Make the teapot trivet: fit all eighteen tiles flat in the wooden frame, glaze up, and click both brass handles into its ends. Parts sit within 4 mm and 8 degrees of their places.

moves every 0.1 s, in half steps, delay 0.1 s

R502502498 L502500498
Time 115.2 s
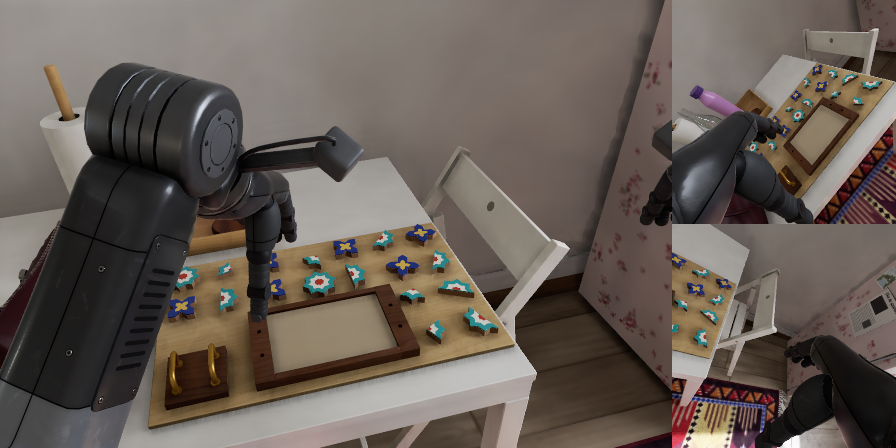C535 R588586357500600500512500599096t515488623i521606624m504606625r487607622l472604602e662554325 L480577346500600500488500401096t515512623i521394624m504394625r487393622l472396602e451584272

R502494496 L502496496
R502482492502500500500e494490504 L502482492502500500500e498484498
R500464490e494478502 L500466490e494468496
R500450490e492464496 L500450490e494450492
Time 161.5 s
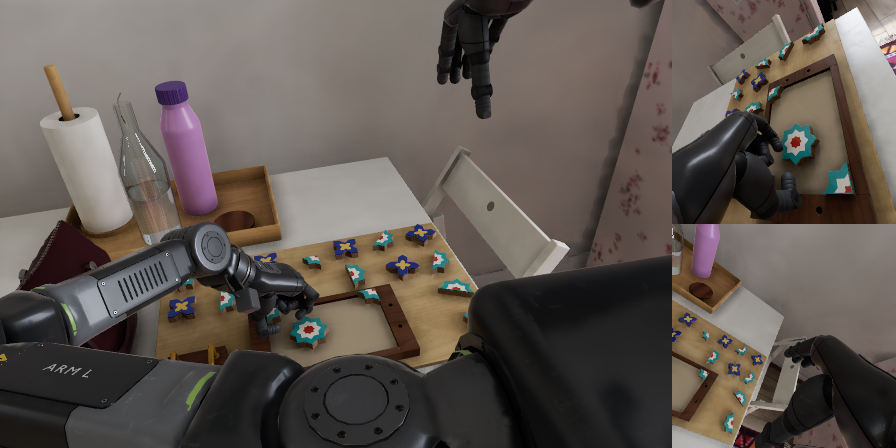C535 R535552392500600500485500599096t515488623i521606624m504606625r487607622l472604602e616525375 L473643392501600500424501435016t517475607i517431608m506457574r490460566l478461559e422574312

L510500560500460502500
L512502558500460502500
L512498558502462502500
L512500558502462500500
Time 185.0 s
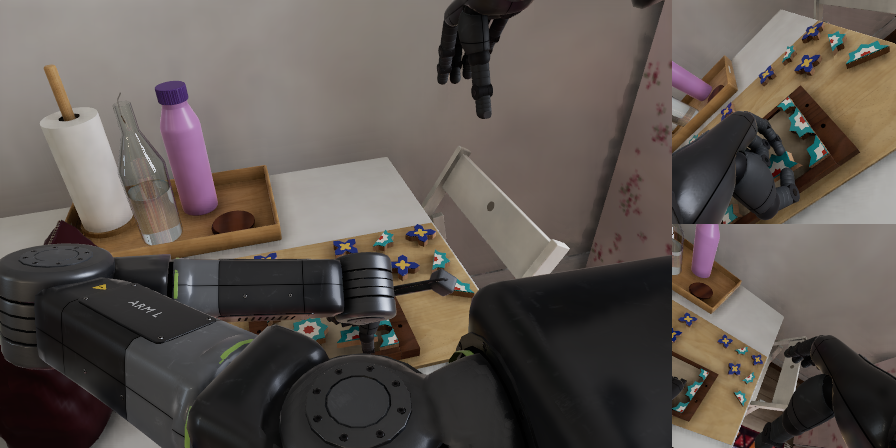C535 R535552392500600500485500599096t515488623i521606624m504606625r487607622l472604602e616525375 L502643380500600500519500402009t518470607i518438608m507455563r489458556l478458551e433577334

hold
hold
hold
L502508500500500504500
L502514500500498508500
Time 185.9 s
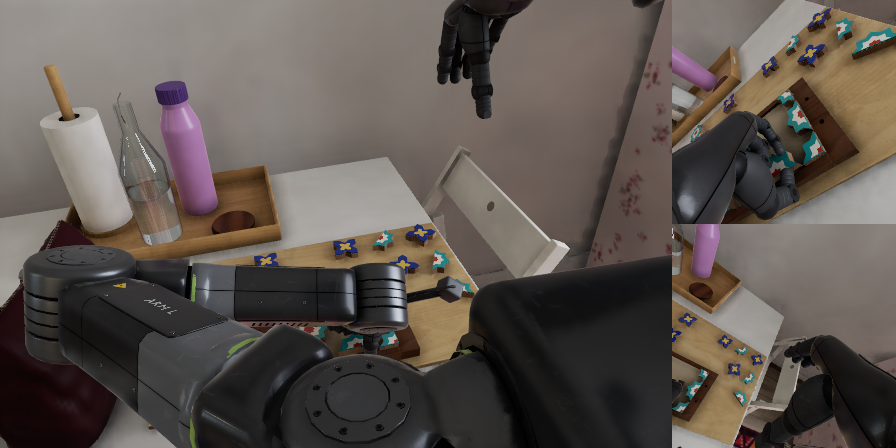C535 R535552392500600500485500599096t515488623i521606624m504606625r487607622l472604602e615525375 L502646380497600500523501403009t518470607i518438608m507455563r489458556l478458551e435580337

L502510496
L502506498
hold
hold
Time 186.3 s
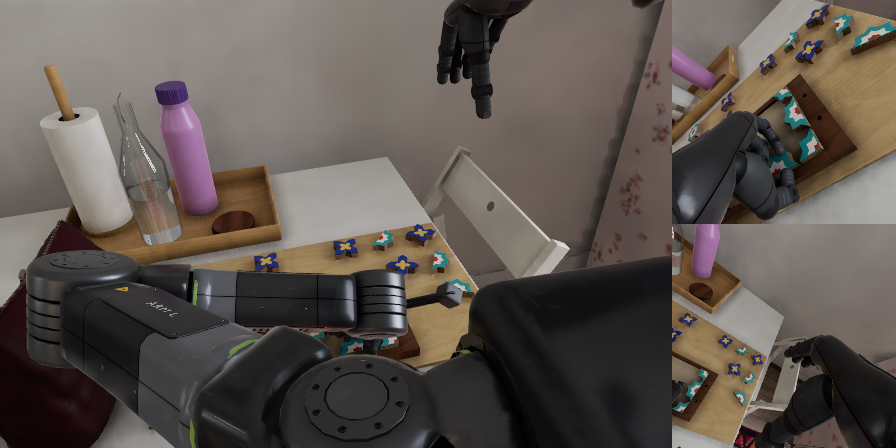C535 R535552392500600500485500599096t515488623i521606624m504606625r487607622l472604602e615525375 L502648379497600500522501403009t518470607i518438608m507455563r489458556l478458551e435580337

Lt501495498i501507496
Lt500498499i500502499
Lt500501500i500499500
Lt500502500i500499500
L502502500t500503500i500498500
Lt500503501i500498500
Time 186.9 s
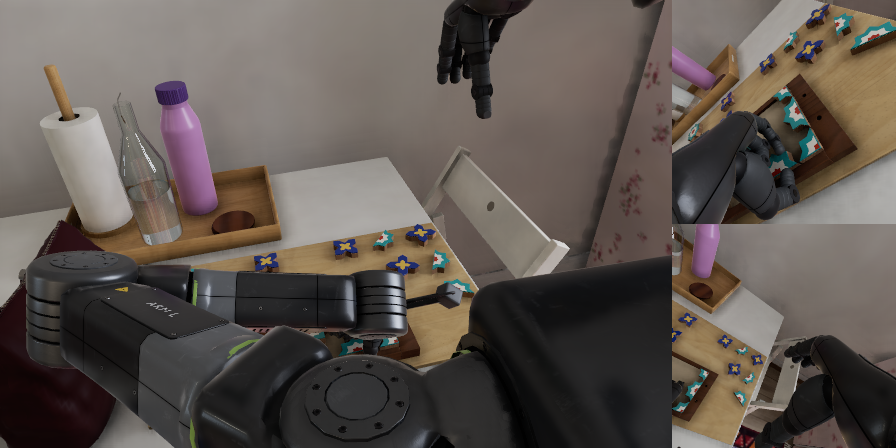C535 R535552392500600500485500599096t515488623i521606624m504606625r487607622l472604602e615525375 L502648379497600500522501403011t518471607i518436609m507455563r489458556l478458551e435580337

Lt499505500i499494500m500501502r500501501l500501501
Lt499503499i499496499m500501506r501503503l500500503
Lt500501499m500502507r500501506l500501504
Lm500501507r500501505l501502506
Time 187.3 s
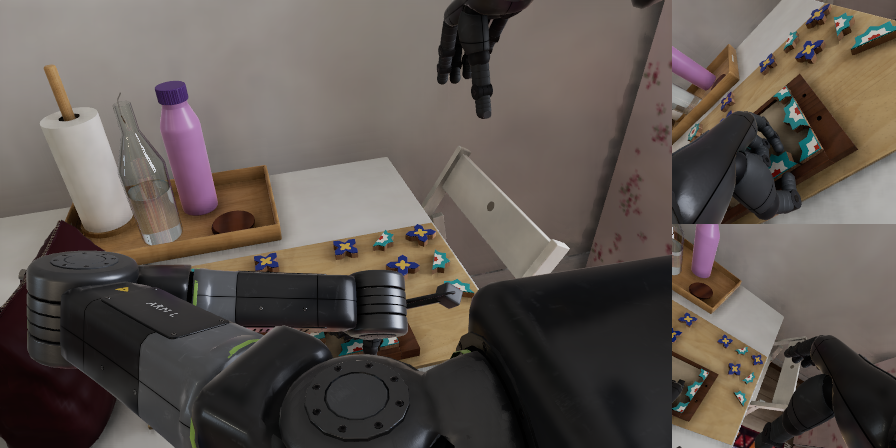C535 R535552392500600500485500599096t515488623i521606624m504606625r487607622l472604602e615525375 L502648379497600500522501403017t517476606i517431608m507456567r490460558l478459553e435581337

L502498498m500500505
L502490498m500499504r500500502l500500502e500484502
L502478498r500500502l500500502
L504466498r500500502
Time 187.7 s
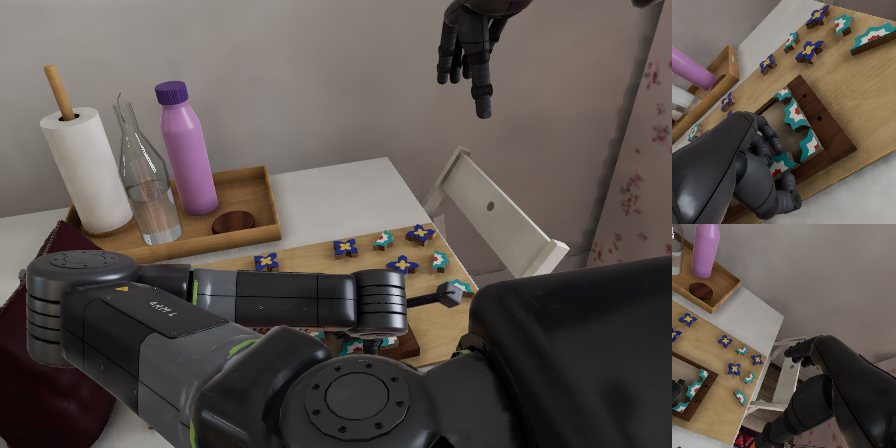C535 R535552392500600500485500599096t515488623i521606624m504606625r487607622l472604602e615525375 L502647379497600500522501403017t517475606i517431608m507456573r490460563l478460558e435578337

L504462498r500500502
L502474500r500500502l501501501
hold
hold
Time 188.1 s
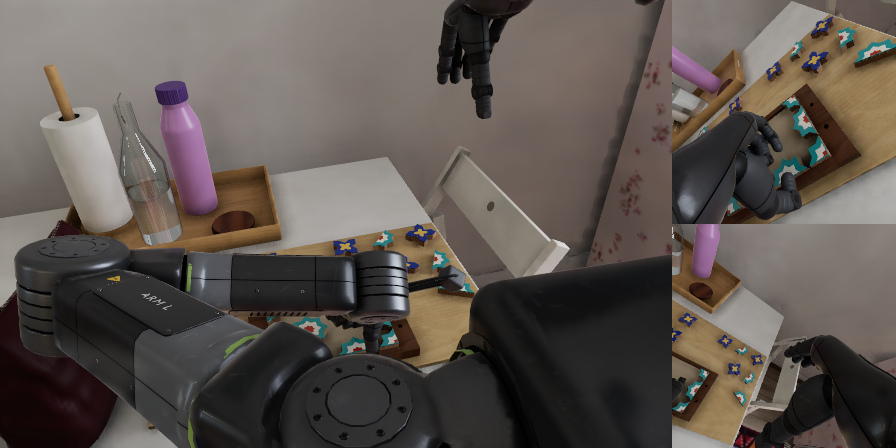C535 R535552392500600500485500599096t515488623i521606624m504606625r487607622l472604602e615525375 L503641379497600500522501403017t517475606i517431608m507456574r490460566l478461560e435576337

hold
L502498498
L502494498
L502492498
L502494498
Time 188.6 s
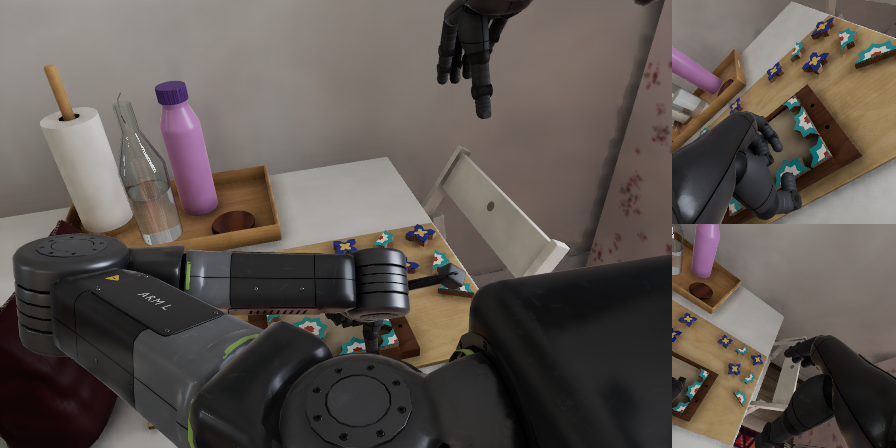C535 R535552392500600500485500599096t515488623i521606624m504606625r487607622l472604602e615525375 L503640379497600500522501403017t517475606i517431608m507456574r490460566l479461560e434576337

hold
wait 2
Lt500500501i500499502
Lt500505509i498492511
Lt502519517i498478517
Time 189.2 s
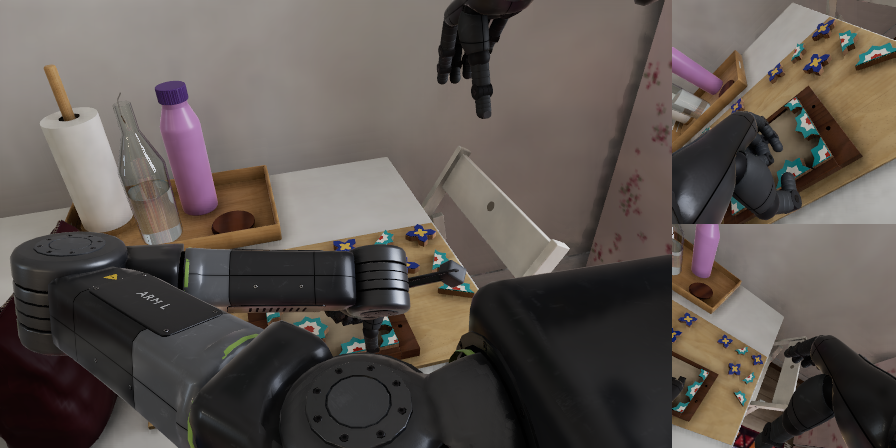C535 R535552392500600500485500599096t515488623i521606624m504606625r487607622l472604602e615525375 L503639379497600500522501403018t517476607i517430609m507456574r490460566l479461560e434575337

Lt499530515i499471513
Lt499528507i500478505
Lt498518500i501489499
Lt498508499i500495499
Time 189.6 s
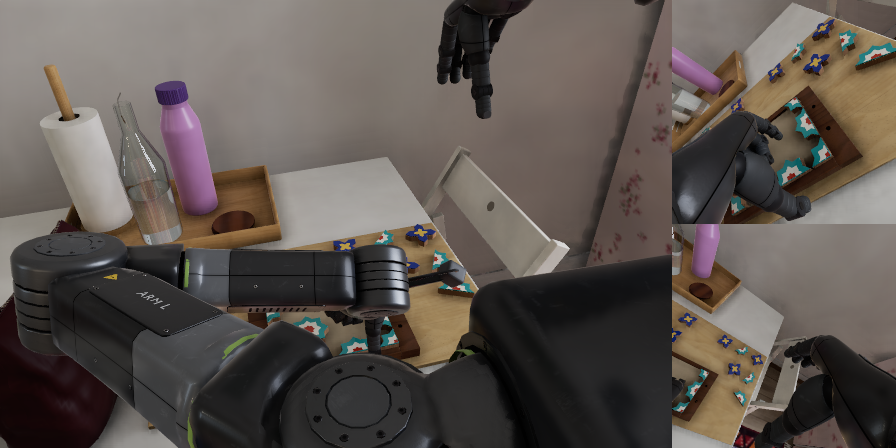C535 R535552392500600500485500599096t515488623i521606624m504606625r487607622l472604602e615525375 L503639379497600500522501403065t517507624i515398625m507456574r490460566l479461560e434575337

Li500496499
hold
L506500504500504500500t500494502i500506501
L512498514500508500500t500488501i500511501
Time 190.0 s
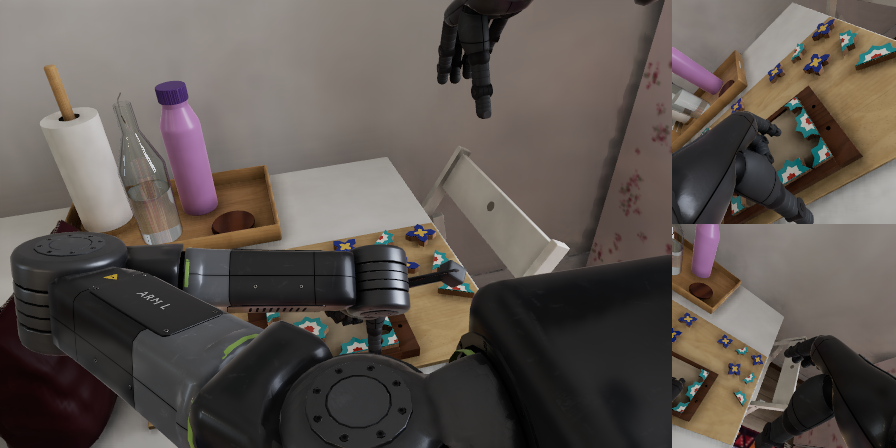C535 R535552392500600500485500599096t515488623i521606624m504606625r487607622l472604602e615525375 L503639379497600500522501403071t515512623i515395624m507456574r490460566l479461560e434575337

L526498532500512500500t500486501i500514501
L540498550500516500500i500512500e526488536
L554500566500518498500i500512500e538488546
L562500578500518498500i500505500e546492552
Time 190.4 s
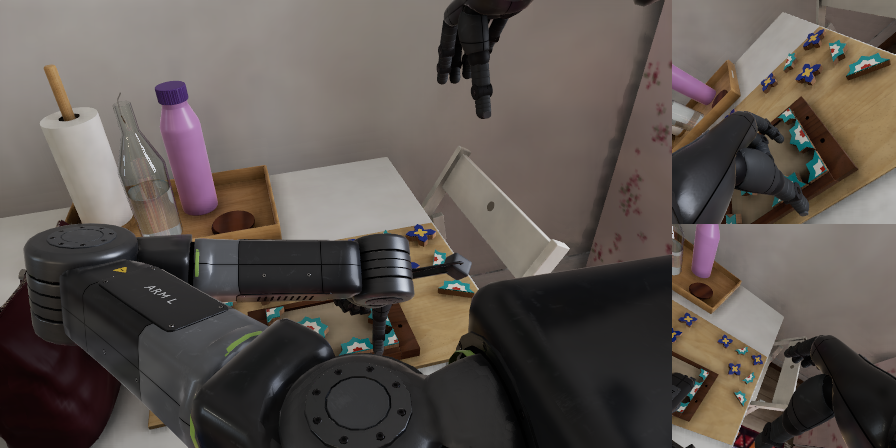C535 R535552392500600500485500599096t515488623i521606624m504606625r487607622l472604602e615525375 L508639387497600500513500401047t515496627i515413625m507456574r490460566l479461560e439574343

L566500582502518498500t500498498i500505500e552496552
L566500582502518498500t500492499e556498550
L566500582500518498500t500499500i500503500l500500499e558496548
L564500582500518498500t500494500i500509499m500500499r500499499l500499498e562498546
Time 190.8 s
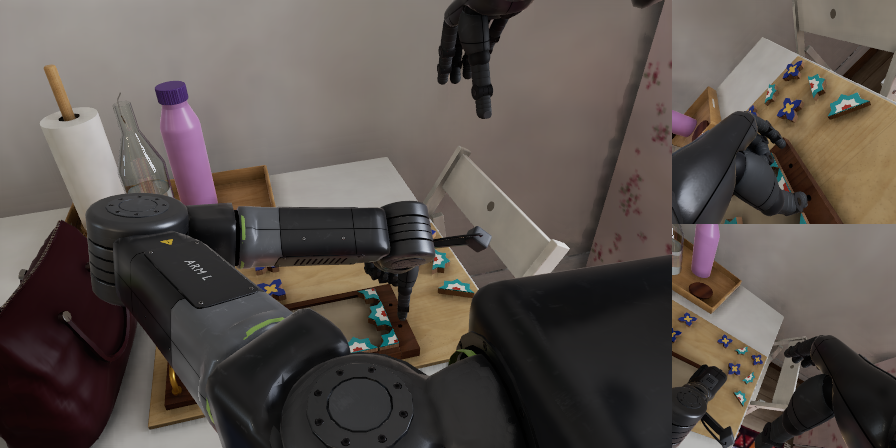C535 R535552392500600500485500599096t515488623i521606624m504606625r487607622l472604602e615525375 L520639402498600500502500400041t515493624i515419625m507456574r490460566l479461560e448574351

L566500584502518498500t500496500i500501500m499500500r500499500l500499500e562500542
L564500584502518498500i500498500e566500540
L560506576502518498500t500498500m500500501r500500501l500500501
L554512568500518498500
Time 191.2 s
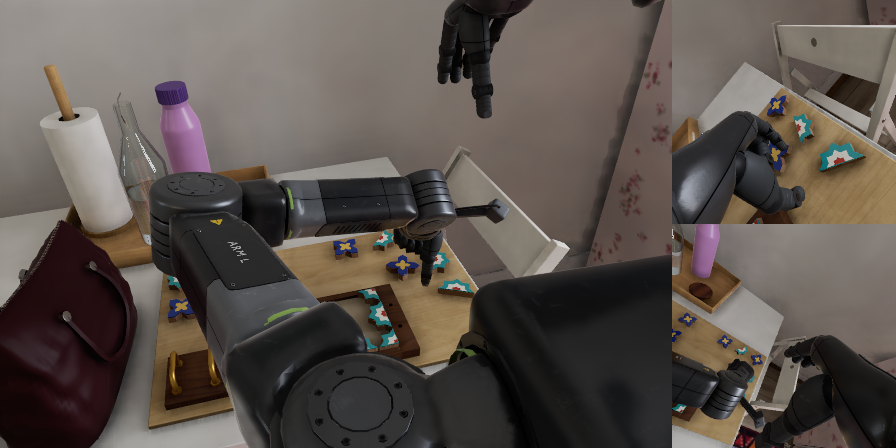C535 R535552392500600500485500599096t515488623i521606624m504606625r487607622l472604602e615525375 L533639419499600500490499401034t515488624i515422625m506456574r490459566l478460560e460573360

L542516552500516498500t500499500
L528518536502514500500
L514516518502510500500
L506510506
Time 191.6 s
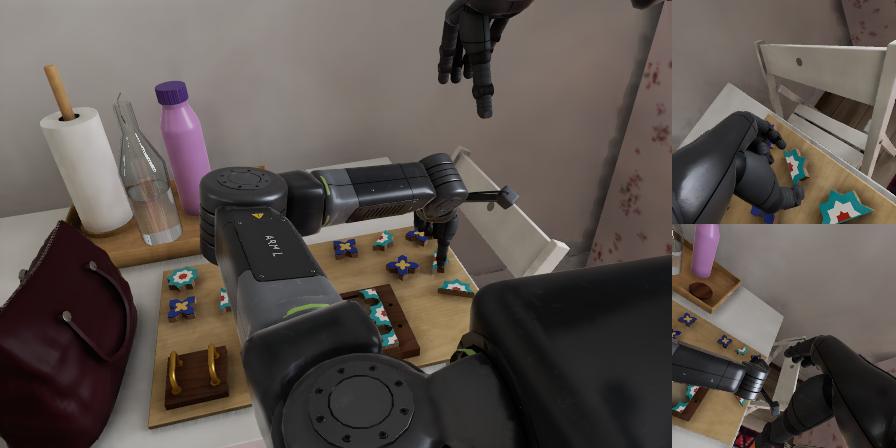C535 R536552392500600500485500599096t515488623i521606624m504606625r487607622l472604602e615525375 L542642431499600499477499403034t515487624i515420625m506456574r490459566l478461560e471577365

hold
hold
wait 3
L498502498
hold
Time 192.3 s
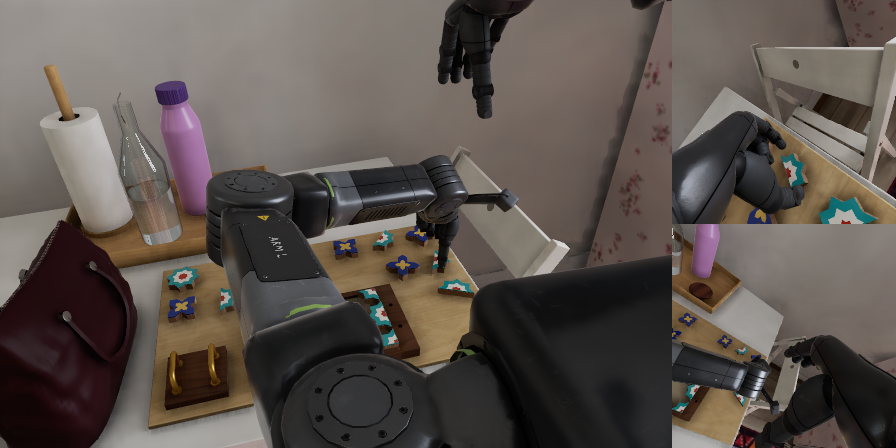C535 R536552392500600500485500599096t515488623i521606624m504606625r487607622l472604602e615525375 L542642431500600500476500403034t515487624i515420625m506456574r490459566l478461560e471577365

hold
hold
L500514498
L500526498
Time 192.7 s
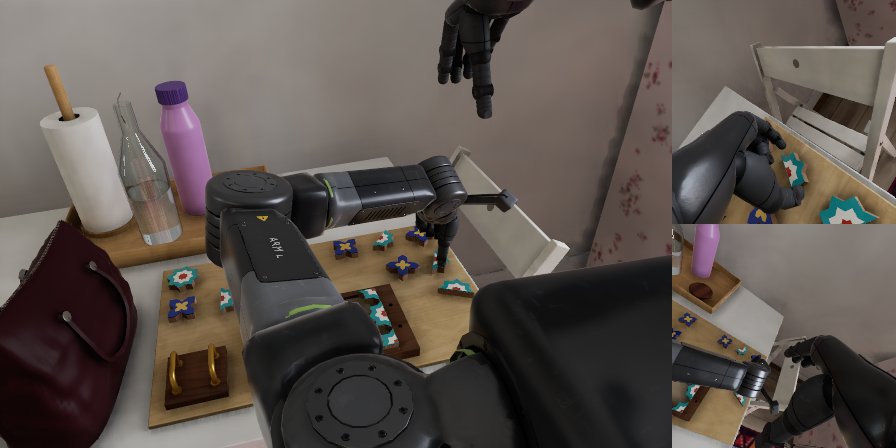C535 R536552392500600500485500599096t515488623i521606624m504606625r487607622l472604602e615525375 L542643431500600500476500403034t515487624i515420625m506456574r490459566l478461560e471577365

L500532498
L500526498
L500514498
hold
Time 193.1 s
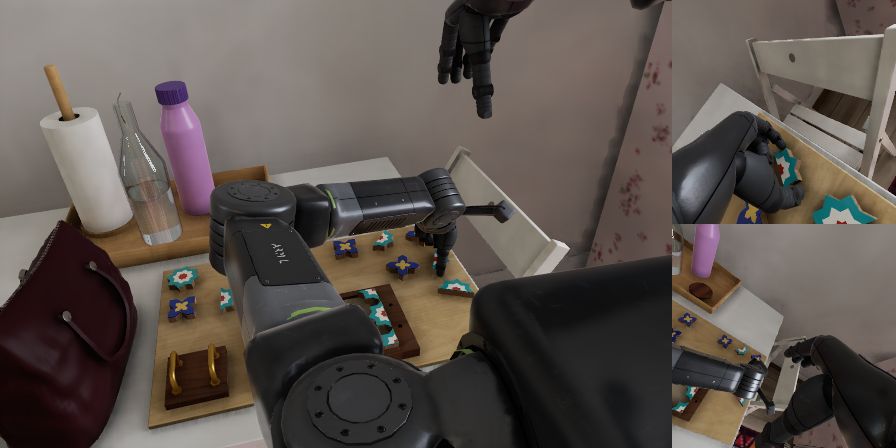C535 R536552392500600500485500599096t515488623i521606624m504606625r487607622l472604602e615525375 L542648431500600500476500403034t515487624i515420625m506456574r490459566l478461560e472580365

hold
Lt500497500i500503500
Lt500495500i500505500
Lt500495500i500505500
Lt500496500i500505500
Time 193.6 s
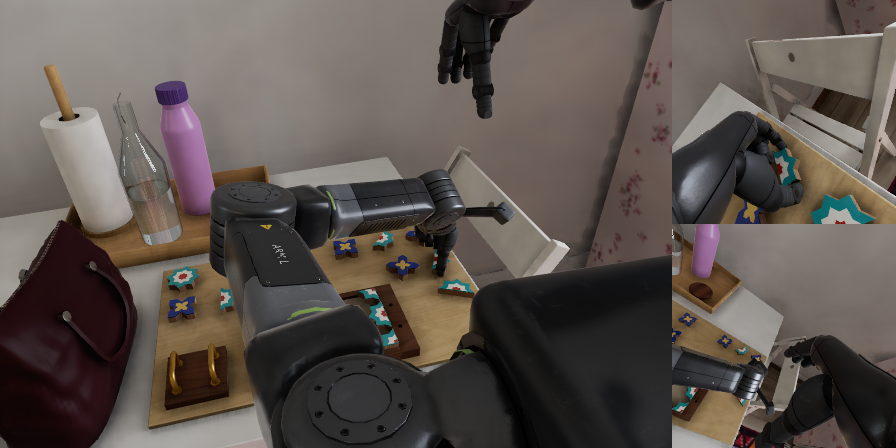C535 R536552392500600500485500599096t515488623i521606624m504606625r487607622l472604602e615525375 L542648431500600500476500403028t515483624i515424625m506456574r490459566l478461560e472580365

Lt500496500i500505500
Lt500498500i500502500
Lt500494499i500506499m500500498r500500498l501500498
Lt500492499i501508499m500500497r500500497
Lm500500497r500500497l501500497
L500494498t500491499i501510499m500500497r500500497
L500484498m500500497r500500497l501500498
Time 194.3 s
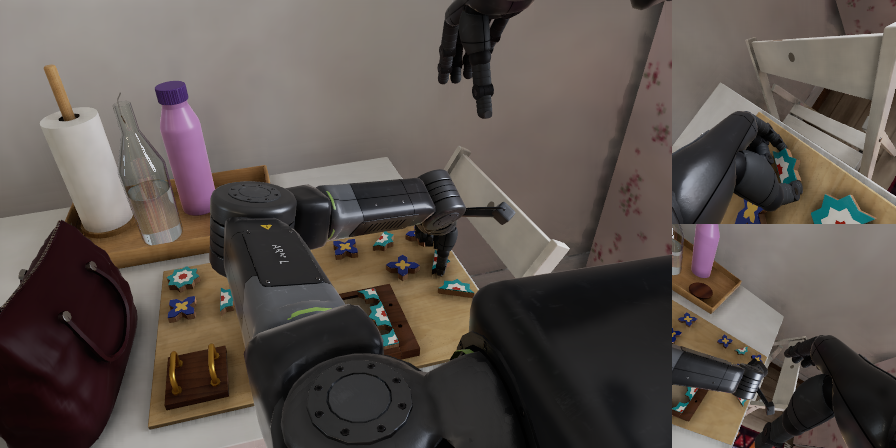C535 R536552392500600500485500599096t515488623i521606624m504606625r487607622l472604602e615525375 L542648431500600500476500403025t515481624i515426625m506456572r490459564l479461558e472580365

L496470496500504500500m500500497r500500497l500500498e490474498
L488464494500510500500e480468494
L470460486500522500500t501490498i501509498m500500497r500500497l500500498
L454464474500534500500
